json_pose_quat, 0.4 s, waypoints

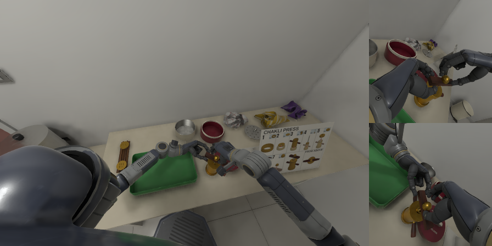R 426 -27 182, 8 8 -99, 73 68 11, 39, tips 15 20 124, 24 74 125, 6 74 125, -10 40 66, -22 39 59. L 434 26 152, -15 -94 -30, -99 16 0, 28, tips 15 -25 125, 23 -69 126, 6 -68 125, -10 -40 66, -21 -39 60. Base. Head 20 49. Camera 106 27 761, 62 23 -75, 35 -94 0
{"right": {"position": [0.426, -0.027, 0.182], "rotation": [0.020, 0.397, 0.916, 0.050], "gripper": 0.039, "thumb": [0.015, 0.020, 0.124], "index": [0.024, 0.074, 0.125], "middle": [0.006, 0.074, 0.125], "ring": [-0.010, 0.040, 0.066], "little": [-0.022, 0.039, 0.059]}, "left": {"position": [0.434, 0.026, 0.152], "rotation": [0.451, 0.521, -0.613, 0.385], "gripper": 0.028, "thumb": [0.015, -0.025, 0.125], "index": [0.023, -0.069, 0.126], "middle": [0.006, -0.068, 0.125], "ring": [-0.010, -0.040, 0.066], "little": [-0.021, -0.039, 0.060]}, "base": [0.000, 0.000, 0.000], "head": [0.354, 0.850]}

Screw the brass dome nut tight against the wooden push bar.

{"right": {"position": [0.425, -0.029, 0.173], "rotation": [0.019, 0.397, 0.916, 0.050], "gripper": 0.017, "thumb": [0.015, 0.031, 0.124], "index": [0.024, 0.063, 0.125], "middle": [0.006, 0.062, 0.125], "little": [-0.021, 0.039, 0.059]}, "left": {"thumb": [0.015, -0.026, 0.125], "middle": [0.007, -0.067, 0.125]}}
